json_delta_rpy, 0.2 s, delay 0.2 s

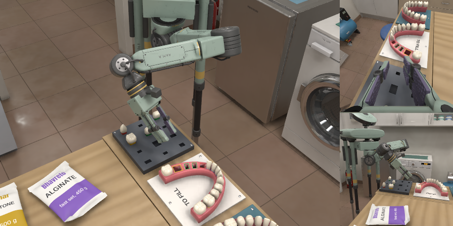R 744 35 87, 39 58 -72, 83 -56 -1, 35. Base. Camera 1604 106 933, -75 -5 -66, -8 100 1

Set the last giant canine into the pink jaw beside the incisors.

{"arm": {"position": {"x": -21.3, "y": -42.3, "z": -0.6}, "rotation": {"roll": -0.3, "pitch": 0.2, "yaw": -5.0}}}
